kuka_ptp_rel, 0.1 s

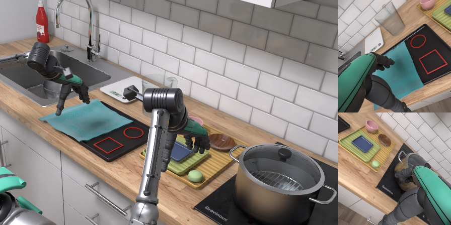R joints 120 85 -62 108 91 -98 22, 439 -401 229, 0 0 -100, 100 0 0, 96, tips 15 -12 123, 21 106 124, 4 106 125, -13 107 122, -28 104 102. L joints 111 38 -70 108 69 -98 65, 527 78 147, 0 0 -100, -100 0 0, 96, tips 15 12 123, 21 -106 124, 4 -106 125, -13 -107 122, -28 -104 102. Torso joints 169. Base. Camera -232 -819 779, 72 49 -48, 60 -80 8

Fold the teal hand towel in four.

R: PTP_REL {A1 0.13, A2 0.38, A3 0.15, A4 0.27, A5 0.23, A6 -0.07, A7 -0.05}
L: PTP_REL {A1 0.16, A2 0.01, A3 0.11, A4 0.38, A5 0.09, A6 -0.26, A7 0.30}
SET_base({forward 11.1, left 0.9, turn_left 1.34})
